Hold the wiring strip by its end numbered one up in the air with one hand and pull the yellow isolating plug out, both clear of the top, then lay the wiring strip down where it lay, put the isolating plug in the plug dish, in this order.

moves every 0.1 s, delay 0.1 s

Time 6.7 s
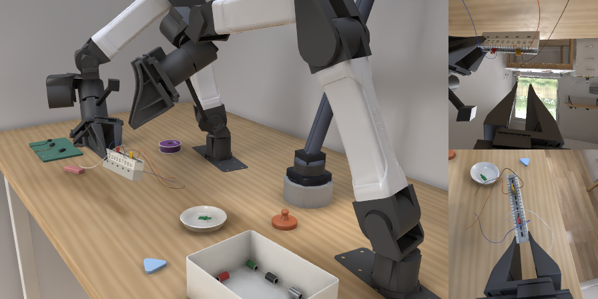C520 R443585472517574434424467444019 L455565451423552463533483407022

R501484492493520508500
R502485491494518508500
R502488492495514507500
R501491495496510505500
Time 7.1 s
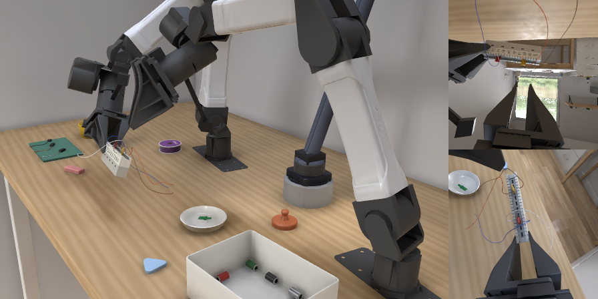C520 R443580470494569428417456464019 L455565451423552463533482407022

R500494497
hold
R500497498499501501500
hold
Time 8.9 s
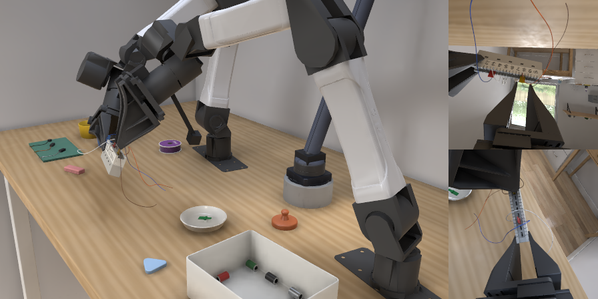C520 R443579469487568428416454471019 L450574447426557465534488407022

L497508499
hold
hold
hold
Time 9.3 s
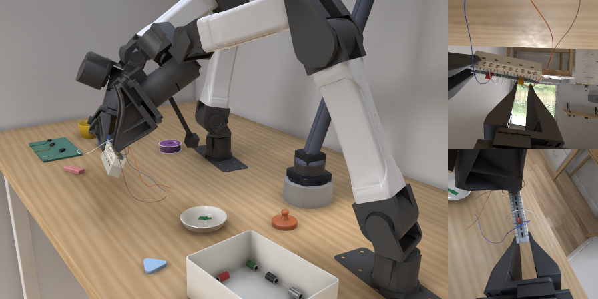C520 R443579469487568428416453471019 L449574446426557465534488407022

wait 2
L500506503
L500505505500500500478
L499504504
L499503503
hold
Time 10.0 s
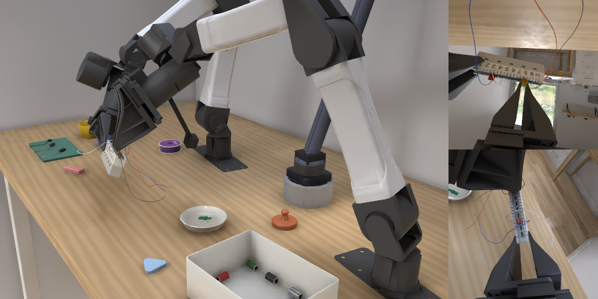C520 R443579469487568428416453471019 L449575447425556465535489407009

hold
R500498500500500501500 L501499502
R499500502501501501500 L501496503500500500500
R498502504503502501500 L502491503501500501500
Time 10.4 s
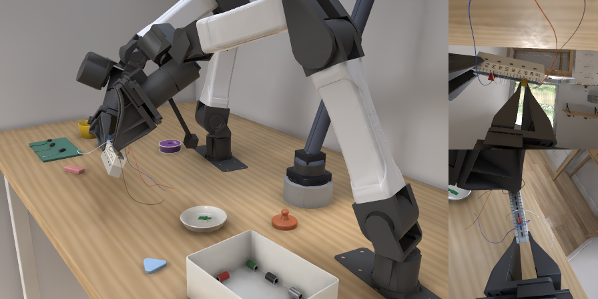C520 R443579469487568428416453471019 L449575447425557465534488407009

R498505506505503501500 L502487505501500502500
R497507508507504501500 L502481506501501503500
R495509510508504501500 L502476508502501504500
R494512510509505501500 L502472509502500505500
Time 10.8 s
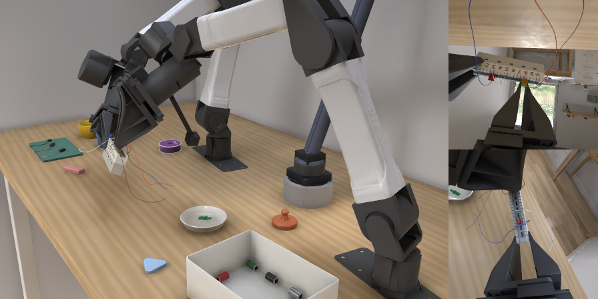C520 R444578470486569429416453472019 L450573448426557465534488407009

R493514511510506501500 L503467510503500506500
R491514511510506502500 L503464511
R493511509 L503468509503500506500
R497506505 L504478504
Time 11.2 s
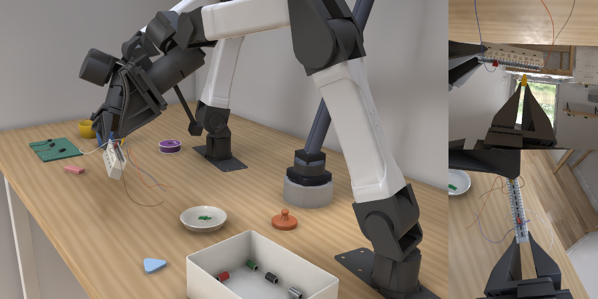C520 R443580472483573434416454471019 L451567451424556466534490407009

R499504502502501500500 L504484500
hold
hold
L501493500
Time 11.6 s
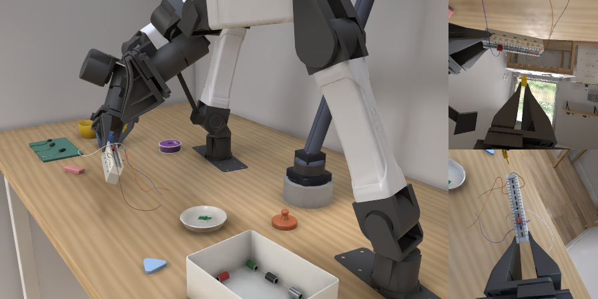C520 R442582473481575436416454471019 L452563452423555467534491406009

hold
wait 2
R500501501500500499500
R500503501500497498500
R500504502500494496500
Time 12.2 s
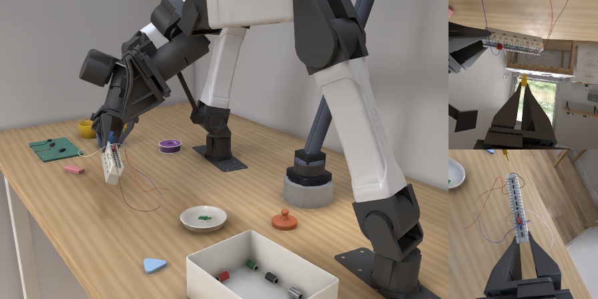C520 R442582474482575437416455471019 L452563452423555467534491406009

R499505502500488494500 L503495499501502501500
R498505503500484493500 L506497498501504501500
R498506503501480492500 L513501496501509500500
R498506504502479491500 L518506493501513498500
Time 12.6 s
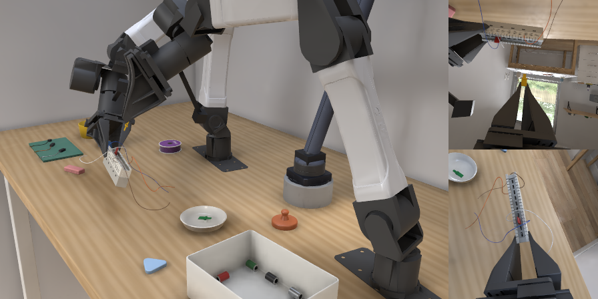C520 R442585475496578437417462458019 L453562451422554469532492406009

R499507504503478490500 L525511490502517497500
R499508505503479491500 L528513489502520497500
R499508506504479491500 L529514486502521496500
R499508507505479492500 L530514485501522496500
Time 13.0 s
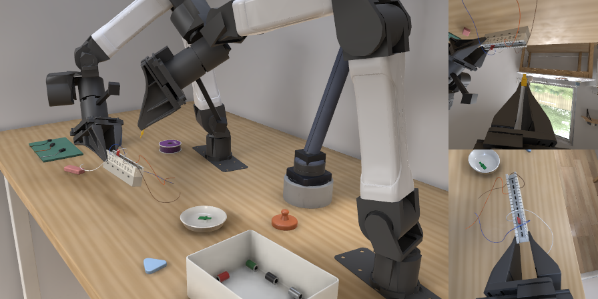C520 R442589477520580443428473437019 L461566448420558486513493401009

R497509507506478493500 L530515485501522496500
R497510507507479493500 L531516486500522496500
R498510506508478494500 L531518486500522496500
R500510507509478495500 L531520486500522496500
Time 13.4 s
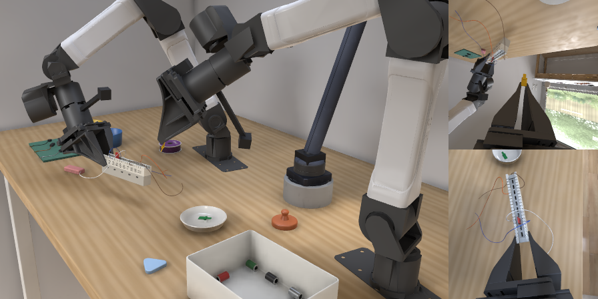C520 R441592479538582457444484419019 L471571443422562507486494401009

R500512507509478496500 L532523486500521496500
R499515507509479497500 L532527486500521496500
R500518506507483497500 L530532487499520496500
R501519504504489498500 L526535488499518497500
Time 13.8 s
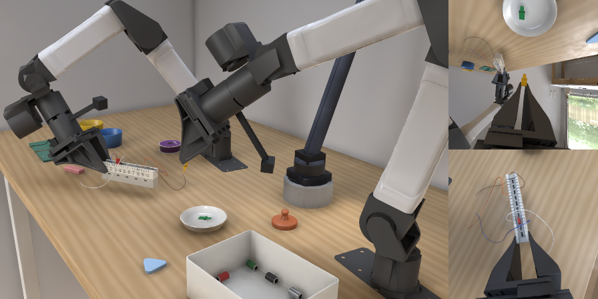C520 R440597482549584478466495406019 L482580438430566526462495408009

R502516502 L518531491500513498500
R501510500500497499516 L512523494500508499500
R501505499 L506513497500504500500
hold
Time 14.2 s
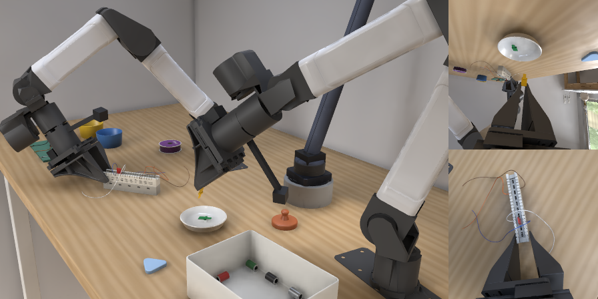C520 R440602482551584483473497404034 L488590435436569535449496414009

hold
hold
R498496500501500502500
R495490501502499506500
R489479503504499512500
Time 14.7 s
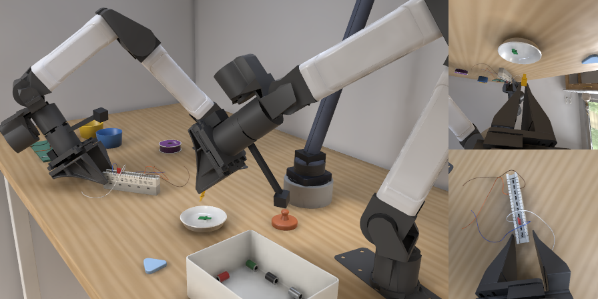C520 R440602483551584483473497404035 L488591435437569535448496415009

R484468504505500518512
R481461505506500521500
R481461506506500521516
R485468505506500517500
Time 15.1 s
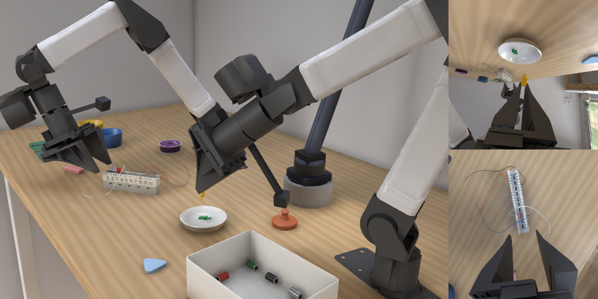C520 R435594484536592488474498404047 L488591435437569535448496415009

R490477504504500512500
R495487502
R497493501501500503500
hold
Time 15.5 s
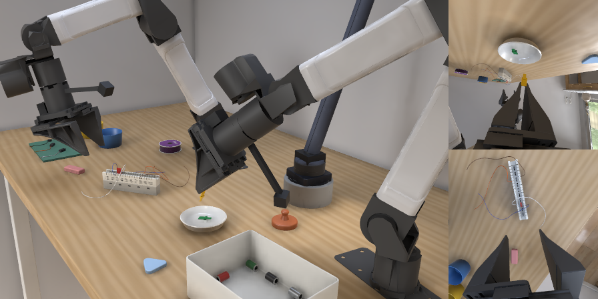C520 R431586486522597493474499403060 L488591435437569535448496415009

hold
R500496499 L500504499
L501510499
L501519500
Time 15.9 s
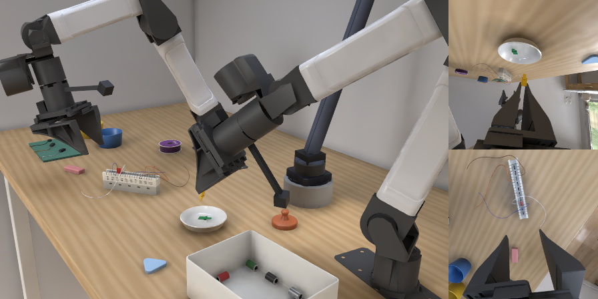C520 R431586486521598494474499403060 L488591435436569535448496415009

L501526500
L501528500
L501526500
L500519500
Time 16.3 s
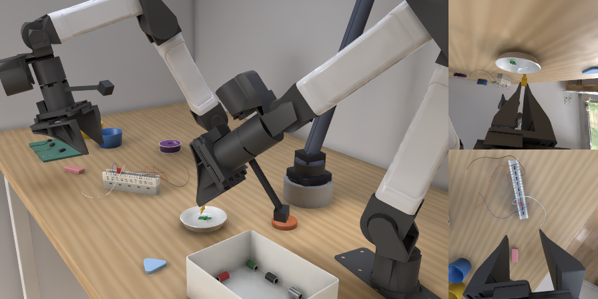C520 R431586486521598494474499403060 L489598435436568536448496415009

L500514500
hold
hold
hold
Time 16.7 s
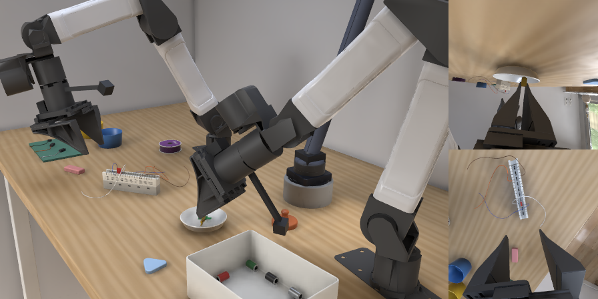C520 R431586486521598494474499403060 L488603436436568536448496415009

hold
L502504499500500499511
hold
hold
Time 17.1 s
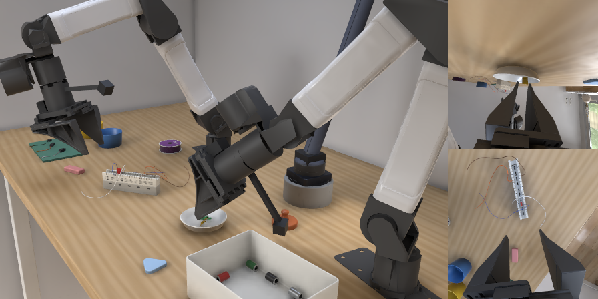C520 R431586486521598494474499403060 L488603435436568536448496415020

hold
L501500500
L502495499
L504485497500500499507
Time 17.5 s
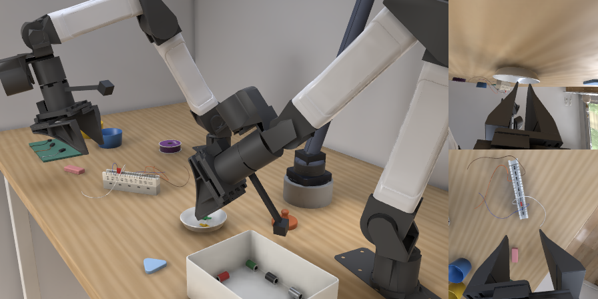C520 R431586486521598494474499403060 L489603435436568536448496415020

L508471496
L510458495501500501519
L514452493
L515456492500500500517
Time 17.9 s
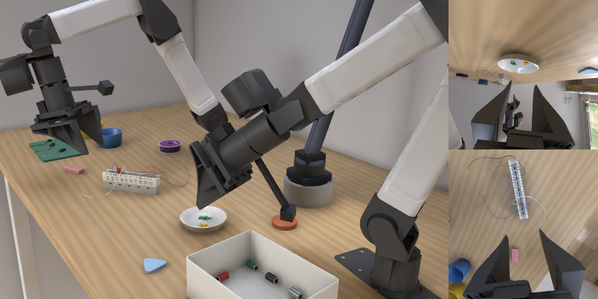C520 R431586486521598494474499403060 L491594433436568536448496415043

L514467493
L510479496
L506489498500500500500
hold
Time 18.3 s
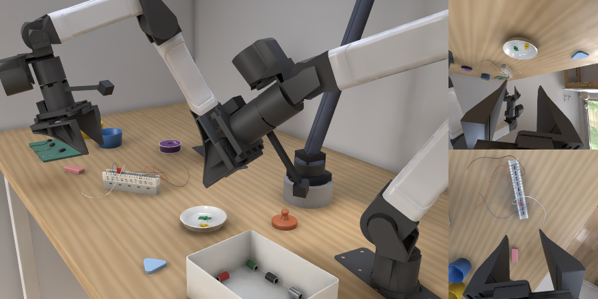C520 R431586485521598494474499403060 L496583431437569536448496415060

hold
hold
hold
hold
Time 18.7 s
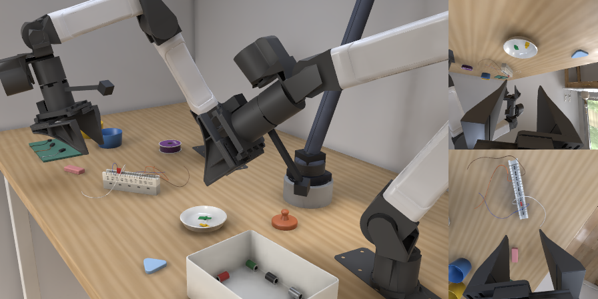C520 R431585485521598494474499403060 L496583431436568536448496415060

hold
hold
hold
hold
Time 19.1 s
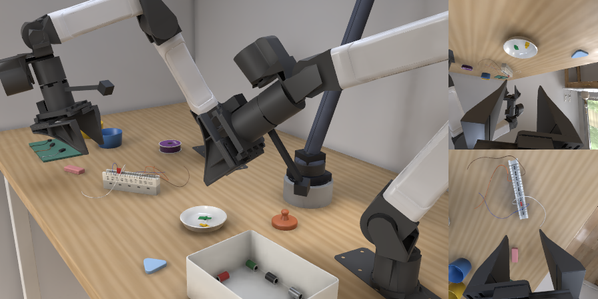C520 R431585485521598494474499403060 L496583431436568536448496415060

done
